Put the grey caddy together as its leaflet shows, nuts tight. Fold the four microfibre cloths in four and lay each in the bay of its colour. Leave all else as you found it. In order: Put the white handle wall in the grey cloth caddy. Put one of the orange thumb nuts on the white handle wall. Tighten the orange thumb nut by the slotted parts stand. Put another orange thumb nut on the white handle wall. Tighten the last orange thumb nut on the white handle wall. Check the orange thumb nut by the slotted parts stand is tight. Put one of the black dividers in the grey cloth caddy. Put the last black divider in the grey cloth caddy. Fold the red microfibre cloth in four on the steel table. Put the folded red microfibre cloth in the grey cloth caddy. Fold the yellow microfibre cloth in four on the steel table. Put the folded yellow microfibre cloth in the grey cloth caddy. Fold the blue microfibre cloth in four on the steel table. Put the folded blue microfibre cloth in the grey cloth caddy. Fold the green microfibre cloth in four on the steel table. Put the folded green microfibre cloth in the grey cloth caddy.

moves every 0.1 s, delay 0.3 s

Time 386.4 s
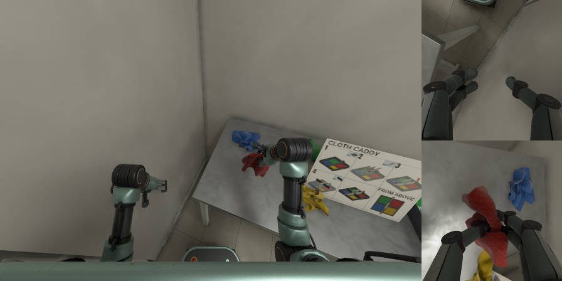C549 R555632339492587548539458582000t500492645i512509646m488509646e561631249 L437656311500598521402503483044t500531645i512470647m488470646e434633227 E500549

hold
R500495499e502496500 L500496499e500496500
R500488499e502489500 L500488499e500489500
R500479499e501481501 L500479499e500482501
R500473499e501477503 L500473499e500478503
R500471499e501476504 L500471499e499478503
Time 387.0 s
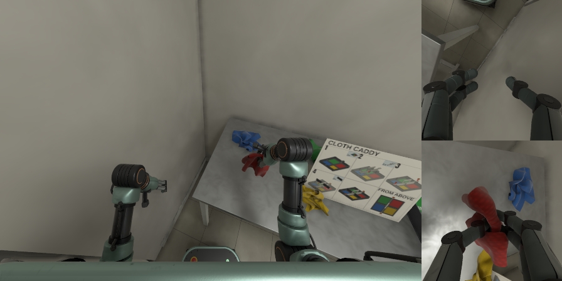C549 R555632339492587548539458582000t500492645i512509646m488509646e561631249 L437656311500598521402503483044t500531645i512470647m488470646e434633227 E500549

R500474499e501477502 L500474499e500478502
R500478499e500478500 L500478499e500478500
R500482499e500479496 L500483499e501478498
R500490498e500485495 L500491499e501484497
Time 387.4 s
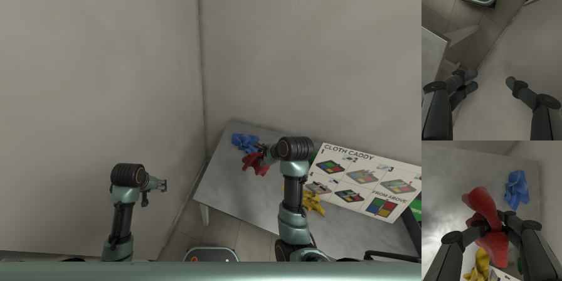C549 R555631339492587548539458582000t500492645i512509646m488509646e561630251 L437654311500598521402503483044t500531645i512470647m488470646e434632228 E500549

hold
hold
hold
hold
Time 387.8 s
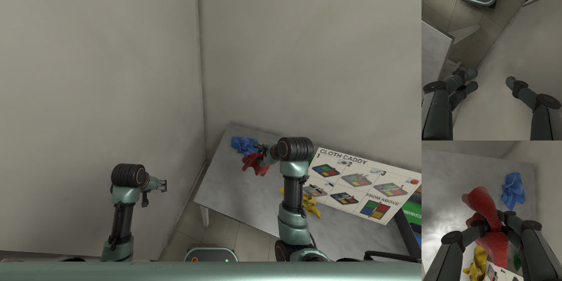C549 R555632339492587548539458582000t500492645i512509646m488509646e561631249 L437656311500598521402503483044t500531645i512470647m488470646e434633227 E500549

L500498499
B500499500
B499495500
B498489499
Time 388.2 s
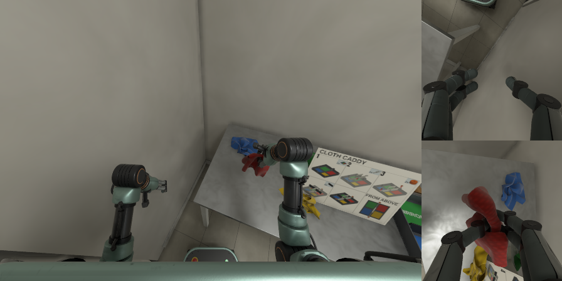C549 R555633339492587548539458582000t500492645i512509646m488509646e561631249 L437656311500598521402503483044t500531645i512470647m488470646e434633227 E500549

B496483498
B495478497
B493472496
B493467496
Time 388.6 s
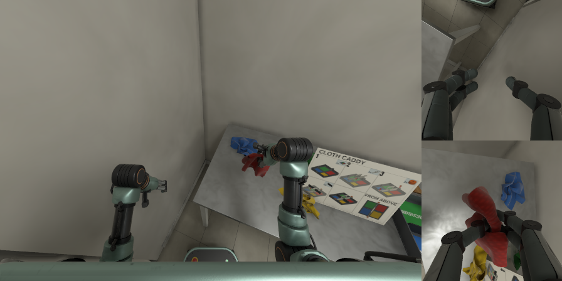C549 R556632339493587548539458582000t500492645i512509646m488509646e563631249 L438656311500598521402504483044t500531645i512470647m488470646e436633226 E500549

B491462495
B491459495
B489453494
B489449494
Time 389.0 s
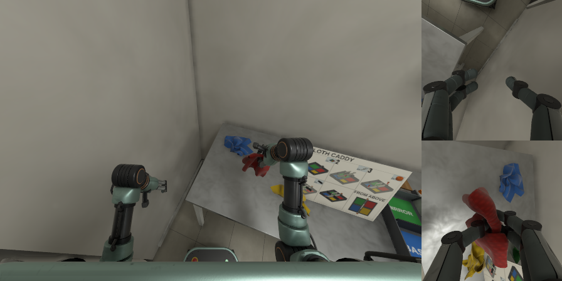C549 R556632339493587548539458582000t500492645i512509646m488509646e562631249 L438656311500598521402504483044t500531645i512470647m488470646e435633227 E500549

B487445493
B487442492
B486438492
B485435492
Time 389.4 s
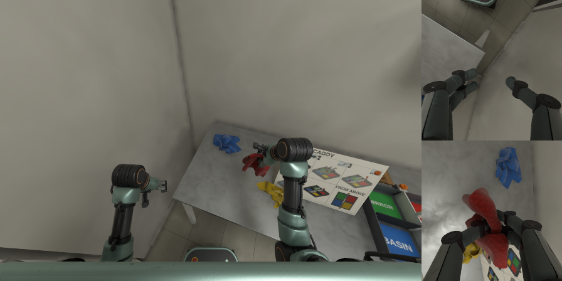C549 R556632339493587548539458582000t500492645i512509646m488509646e564631248 L438656311500598521402504483044t500531645i512470647m488470646e437633226 E500549

B484430492
B484428491
B484427490
B483426490
